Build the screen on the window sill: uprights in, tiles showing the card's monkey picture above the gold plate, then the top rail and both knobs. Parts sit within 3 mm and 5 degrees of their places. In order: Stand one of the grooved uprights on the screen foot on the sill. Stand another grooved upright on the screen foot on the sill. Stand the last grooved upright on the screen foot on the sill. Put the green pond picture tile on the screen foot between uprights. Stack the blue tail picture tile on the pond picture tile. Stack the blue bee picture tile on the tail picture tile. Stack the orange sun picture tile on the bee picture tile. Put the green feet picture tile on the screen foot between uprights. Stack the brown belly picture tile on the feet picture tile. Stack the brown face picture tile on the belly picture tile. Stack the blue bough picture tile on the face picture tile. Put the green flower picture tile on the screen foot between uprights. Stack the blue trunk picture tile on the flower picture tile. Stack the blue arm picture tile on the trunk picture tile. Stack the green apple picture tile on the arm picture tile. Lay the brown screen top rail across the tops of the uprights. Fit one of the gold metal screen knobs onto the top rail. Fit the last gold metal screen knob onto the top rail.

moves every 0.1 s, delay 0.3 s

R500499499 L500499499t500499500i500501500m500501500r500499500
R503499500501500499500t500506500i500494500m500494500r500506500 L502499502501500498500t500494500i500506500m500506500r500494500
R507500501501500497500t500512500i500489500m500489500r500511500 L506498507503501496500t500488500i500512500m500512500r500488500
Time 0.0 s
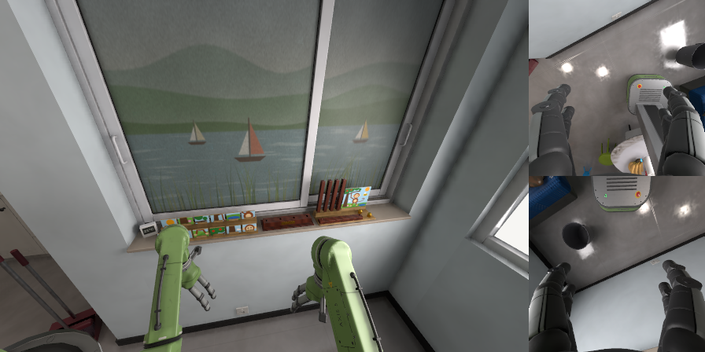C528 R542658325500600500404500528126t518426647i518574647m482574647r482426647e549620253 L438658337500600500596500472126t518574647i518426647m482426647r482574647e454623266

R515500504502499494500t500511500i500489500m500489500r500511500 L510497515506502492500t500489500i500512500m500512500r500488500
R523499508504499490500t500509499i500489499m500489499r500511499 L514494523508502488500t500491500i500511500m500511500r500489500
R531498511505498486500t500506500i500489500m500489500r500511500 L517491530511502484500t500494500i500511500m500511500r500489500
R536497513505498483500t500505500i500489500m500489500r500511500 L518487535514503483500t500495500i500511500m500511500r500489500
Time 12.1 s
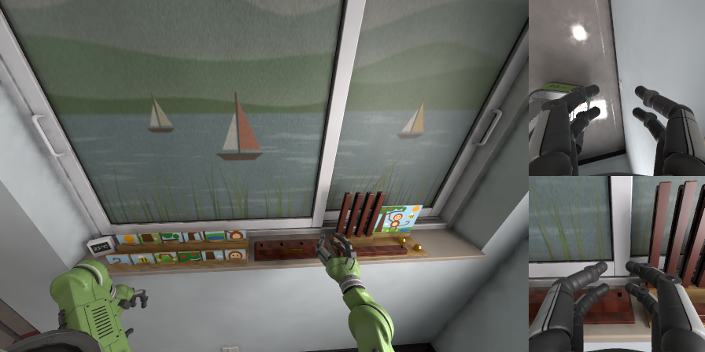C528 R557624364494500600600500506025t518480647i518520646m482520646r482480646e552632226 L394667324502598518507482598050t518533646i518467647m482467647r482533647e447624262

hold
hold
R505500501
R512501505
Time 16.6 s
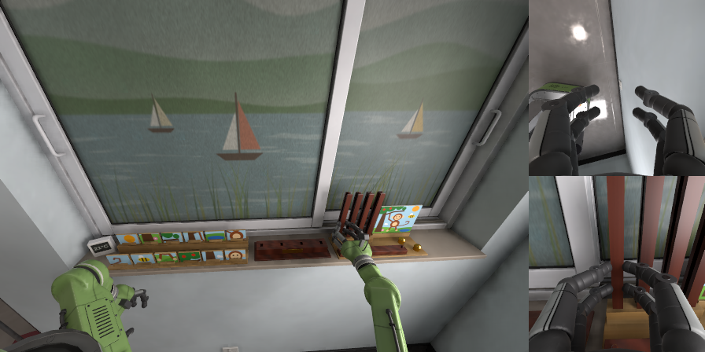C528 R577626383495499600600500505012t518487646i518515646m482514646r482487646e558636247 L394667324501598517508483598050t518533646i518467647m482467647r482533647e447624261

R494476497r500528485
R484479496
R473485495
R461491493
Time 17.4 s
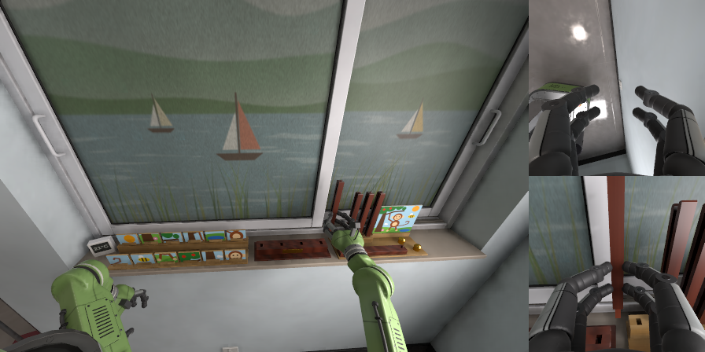C528 R561613380496500600600500504012t518487646i518515646m482515646r482487645e554629243 L394667324501598517508483598050t518533646i518467647m482467647r482533647e447624261

R445499491
R445499491
R445499490
R445498490
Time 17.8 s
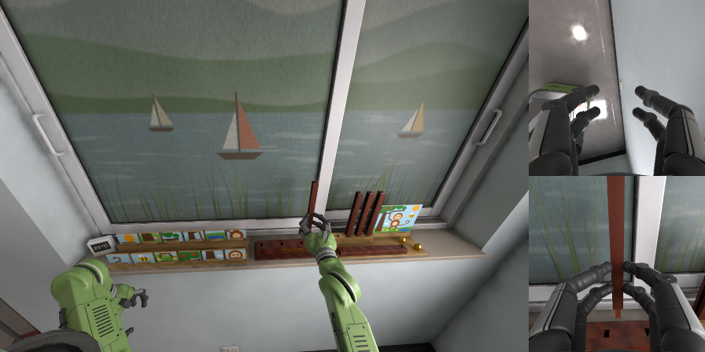C528 R537612377496500600600500504012t518487646i518515646m482515646r482487645e550630240 L394666324501598517508483598050t518533646i518467647m482467647r482533647e447624262

R446499490
R451502491500499500500
R458505492
R468508494
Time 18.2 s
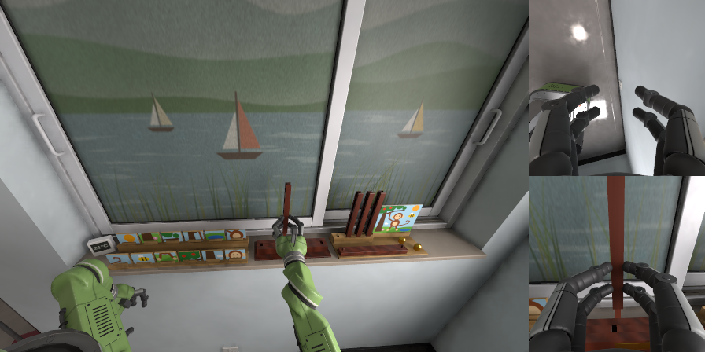C528 R511612373496499600600500504012t518487646i518515646m482515646r482487645e545634242 L394666324501598517508483598050t518533646i518467647m482467647r482533647e447624262

R477510495
R488509497
R495507498
R499503499
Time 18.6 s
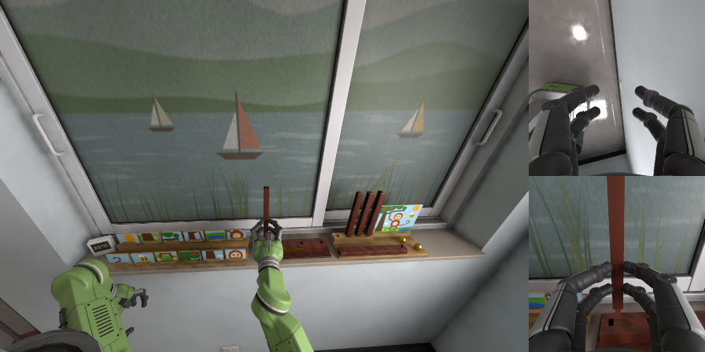C528 R500616371495500600600500505012t518487646i518515646m482515646r482487645e541637244 L394666324501598517508483598050t518533646i518467647m482467647r482533647e447624261

hold
R501499499
hold
hold
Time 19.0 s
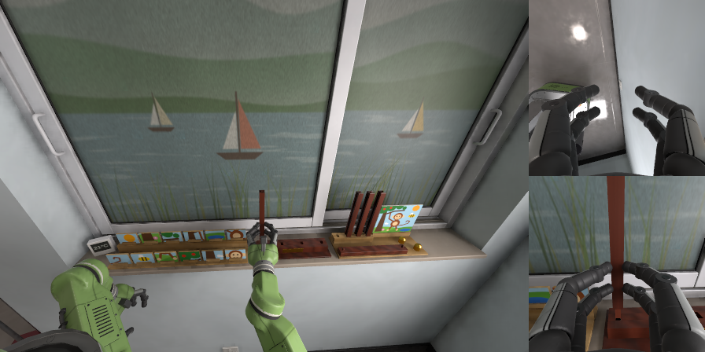C528 R498618371495500600600500505012t518487646i518515646m482515646r482487645e540637244 L394666324501598517508483598050t518533646i518467647m482467647r482533647e447624262

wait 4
R500499499
R500500500
R500502501
R500504501501500499500
R501505500
R501505499500500500500
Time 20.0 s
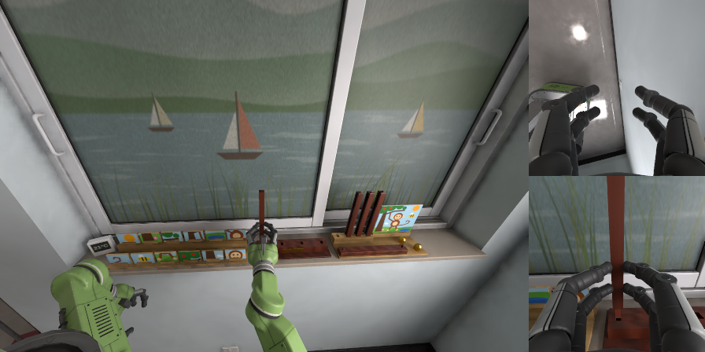C528 R498618371495500600600500505012t518487646i518515646m482515646r482487645e540637245 L394666324501598517508483598050t518533646i518467647m482467647r482533647e447624262

R501504498
R500504498
R501505499
R501504499
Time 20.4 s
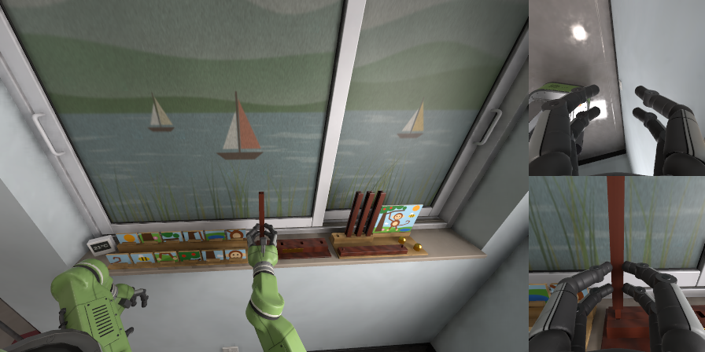C528 R498621371495499600600499505012t518487646i518515646m482515646r482487645e540638245 L394666324501598517508483598050t518533646i518467647m482467647r482533647e447624262

R501505499
R500505499
R501504499
R501504499
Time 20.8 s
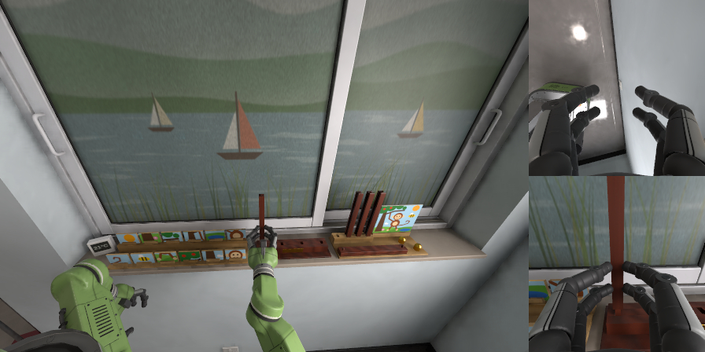C528 R498623371495499600600499505012t518487646i518515646m482515646r482487645e540639244 L394666324501598517508483598050t518533646i518467647m482467647r482533647e447624262

R501504499
R500504499
R500504499
R501503499
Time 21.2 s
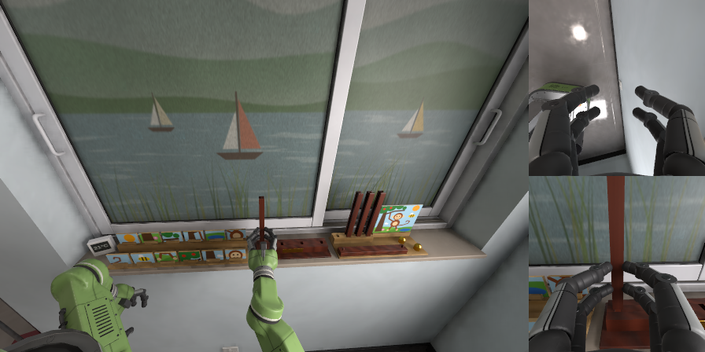C528 R498625371495499600600499505012t518487646i518515646m482514646r482487645e540640244 L394666324501598517508483598050t518533646i518467647m482467647r482533647e447624262

R501502499
hold
hold
R501500498t500515493i500476489m500476489r500522490
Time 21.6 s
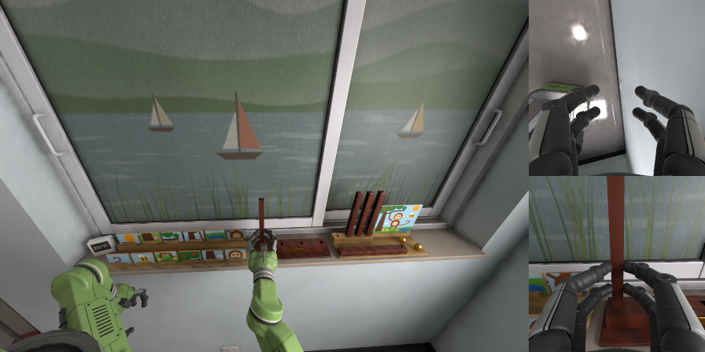C528 R498627371495499600600499505012t518487646i518515646m482515646r482487645e540641244 L394666324501598517508483598050t518533646i518467647m482467647r482533647e447624262

Rt500505498i500491497m500491497r500508497
R501500495t500499500i500501500m500501500r500499500
R501500491t500499500m500501500
R503500485t500499500i500502500m500502500r500499500
R507499481t500498500i500502500m500502500r500498500
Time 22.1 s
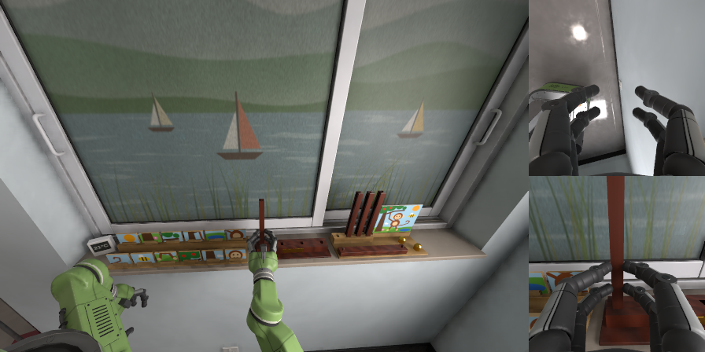C528 R498627371495499600600499505013t518486646i518515646m482515646r482486646e541641243 L394666324501598517508483598050t518533646i518467647m482467647r482533647e447624262

R517499483t500495500i500503500m500503500r500496500e512499482
R528499488i500503500m500503500r500496500e514498482
R541499496r500496500
R550500503r500498501
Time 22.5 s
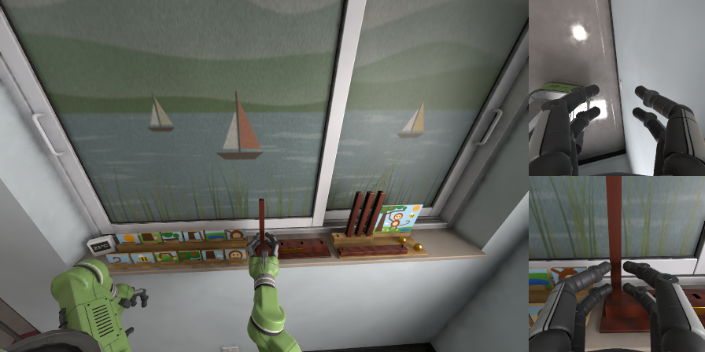C528 R500627365495499600600499505018t518484646i518517646m482517646r482484646e544642237 L394666324502598517508483598050t518533646i518467647m482467647r482533647e447624261

R556499507t500499501i500501501
R556499508
R557499508m500501500
R554499508
